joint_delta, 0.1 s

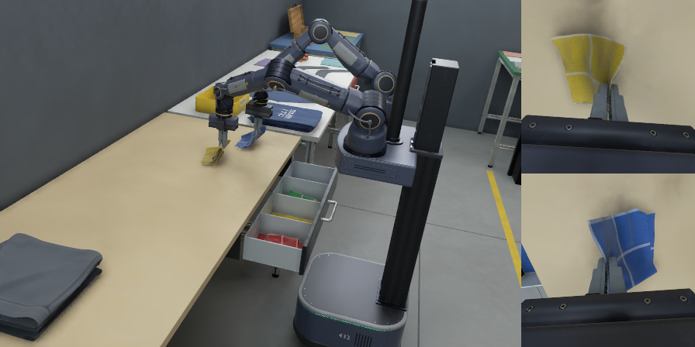R joints -24 62 -19 80 -4 44 -71, 546 -82 874, 0 0 -100, 100 -4 0, 3. L joints 8 69 27 60 -51 66 -58, 623 143 873, 0 0 -100, -100 -5 0, 3. Torso joints 579. Base. Camera -33 1925 1633, 24 -88 -42, -95 -30 8

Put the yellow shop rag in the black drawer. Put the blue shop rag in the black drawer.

R487456487537509512535497 L509448497556516499555497 B500500500
